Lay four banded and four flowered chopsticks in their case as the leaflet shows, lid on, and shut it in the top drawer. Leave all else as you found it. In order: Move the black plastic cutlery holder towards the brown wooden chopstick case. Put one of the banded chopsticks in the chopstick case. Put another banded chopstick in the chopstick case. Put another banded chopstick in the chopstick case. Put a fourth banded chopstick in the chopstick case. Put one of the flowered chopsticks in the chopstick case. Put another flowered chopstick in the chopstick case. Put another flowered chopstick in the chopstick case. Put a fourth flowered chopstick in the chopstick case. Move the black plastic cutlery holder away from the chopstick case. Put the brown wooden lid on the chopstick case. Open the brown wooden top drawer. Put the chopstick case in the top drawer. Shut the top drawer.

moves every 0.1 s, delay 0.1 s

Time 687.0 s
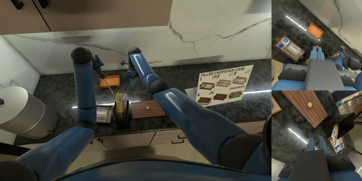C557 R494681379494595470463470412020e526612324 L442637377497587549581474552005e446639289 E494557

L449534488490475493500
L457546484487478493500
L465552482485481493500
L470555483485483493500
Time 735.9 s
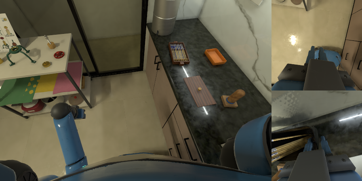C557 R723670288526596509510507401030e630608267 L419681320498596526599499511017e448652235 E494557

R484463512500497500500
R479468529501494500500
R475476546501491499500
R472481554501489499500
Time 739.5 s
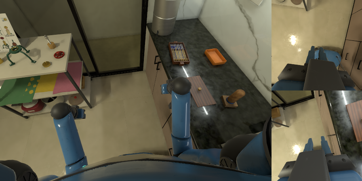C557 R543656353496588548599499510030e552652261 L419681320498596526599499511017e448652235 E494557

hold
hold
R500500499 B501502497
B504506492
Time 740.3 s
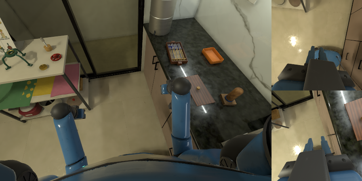C557 R543656353495588548599500510030e552652261 L419681320498596526599500511017e448652235 E494557

B518526464
B520529458
B522533453
B525536449
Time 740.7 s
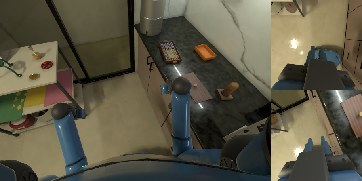C557 R543656353495588548599500510030e552652261 L419681321498596526599499511017e448652236 E494557

B528539445
B530542441
B531545436
B533547433
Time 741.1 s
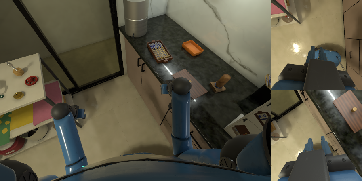C557 R543656353495588548599500510030e552652261 L419681321498596526599499511017e448652236 E494557

B535549430
B537551426
B539552424
B540554422
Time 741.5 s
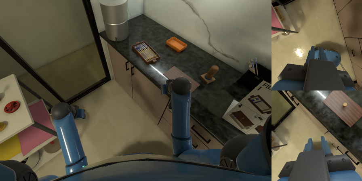C557 R543656353495588548599500510030e552652261 L419681321498596526599499511017e448652236 E494557

B541556420
B541556419
B542557418
B542557417
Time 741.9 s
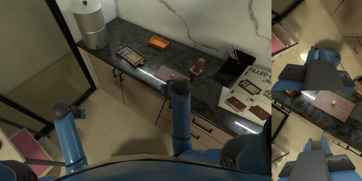C557 R544656353495588548599500510030e553652261 L419681321498596526599499511017e448652236 E494557

B542557416
B542557418
B542557418
B542556419
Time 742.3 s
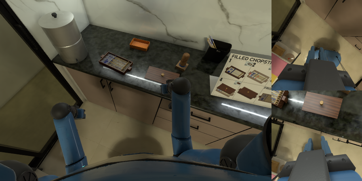C557 R543656353495588548599500510030e553652261 L419681321498596526599499511017e448652236 E494557

B541555420
B539554422
B538553424
B537551427
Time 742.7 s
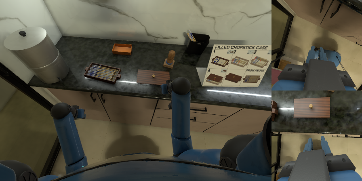C557 R544656353495588548599500510030e553652261 L419682320498596526599499511017e449652235 E494557

B535549429
B533546433
B531544437
B529542441
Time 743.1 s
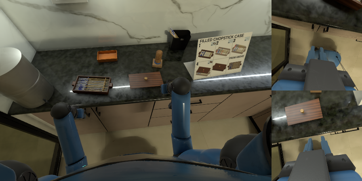C557 R544656353495588548599500510030e553652261 L419682320498597526599499511017e449652235 E494557

B527539445
B525536449
B522533454
B520529459
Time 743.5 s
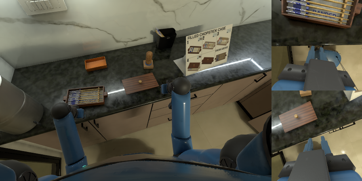C557 R544656353495588548599500510030e553652261 L419682320498597526599499511017e448652235 E494557

B517525464
B514522470
B512518475
R501499499500499500500 B509514480
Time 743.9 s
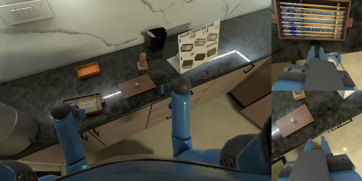C557 R543656353495588548599500510030e553652260 L419682320498597526599499511017e448652235 E494557

B506510486
B504506492
hold
hold
